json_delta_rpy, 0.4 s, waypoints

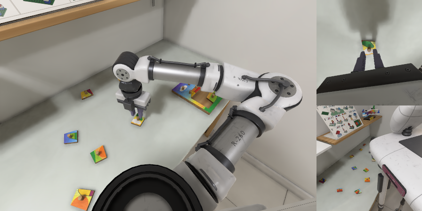R 584 13 52, 0 0 -100, -51 -86 0, 23. Base. Camera 245 -14 507, 62 -11 -77, -18 -98 0

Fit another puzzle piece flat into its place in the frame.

{"arm": {"position": {"x": 0.3, "y": -0.2, "z": -24.1}, "rotation": {"roll": 0.1, "pitch": 0.0, "yaw": 0.0}}, "base": {"forward": -0.1, "left": -0.1, "turn_left": 0.0}}
